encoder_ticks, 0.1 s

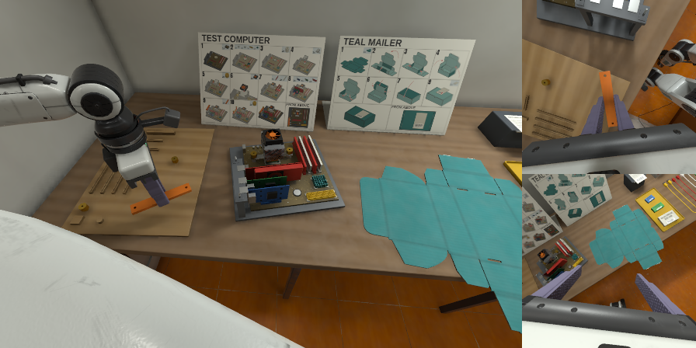R joints 120 56 -69 126 -72 107 -84, 369 -219 389, 42 3 -91, -34 -92 -19, 128. L joints 106 87 -112 131 86 -85 6, 316 360 104, 0 0 -100, -61 -79 0, 23. Torso joints 386. Base. Camera 141 31 530, 59 26 -77, 40 -92 0
3408,2691,1265,3479,1225,3266,1087,128,3253,3039,769,3534,3028,1085,2114,23,386,0,0,2048

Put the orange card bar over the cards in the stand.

3408,2691,1266,3478,1226,3267,1086,128,3281,2911,767,3489,3079,1101,2408,15,386,0,0,2048
